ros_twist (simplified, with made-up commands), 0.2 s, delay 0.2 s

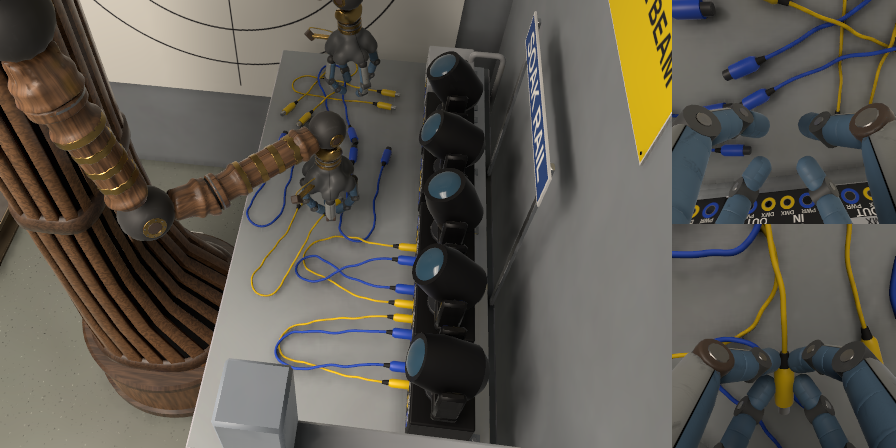R 524 -2 70, 3 -1 -100, -19 98 -1, 19, tips 0 -17 177, 17 1 177, 2 22 177, -22 -1 177. L 545 353 158, 9 -2 -100, -58 82 -7, 43, tips 0 32 179, 31 0 178, 0 -31 178, -31 0 179. Base. Camera 632 -955 1391, -5 57 -82, 99 12 2

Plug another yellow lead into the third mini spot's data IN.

right_twist: {linear: {x: 0.178, y: -0.074, z: 0.045}, angular: {x: -0.34, y: -0.28, z: -1.36}}
right_gripper: {position: 0.004}
right_thumb: {thumb_x: 0.000, thumb_y: 0.000, thumb_z: 0.000}
right_index: {index_x: 0.000, index_y: 0.000, index_z: 0.000}
right_middle: {middle_x: 0.000, middle_y: 0.000, middle_z: 0.000}
right_ring: {ring_x: 0.000, ring_y: 0.000, ring_z: 0.000}
left_twist: {linear: {x: 0.000, y: 0.000, z: 0.000}, angular: {x: 0.00, y: 0.00, z: 0.00}}
left_gripper: {position: 0.043}
left_thumb: {thumb_x: 0.000, thumb_y: 0.000, thumb_z: 0.000}
left_index: {index_x: 0.000, index_y: 0.000, index_z: 0.000}
left_middle: {middle_x: 0.000, middle_y: 0.000, middle_z: 0.000}
left_ring: {ring_x: 0.000, ring_y: 0.000, ring_z: 0.000}
cmd_vel: {linear: {x: 0.000, y: 0.000}, angular: {z: 0.00}}
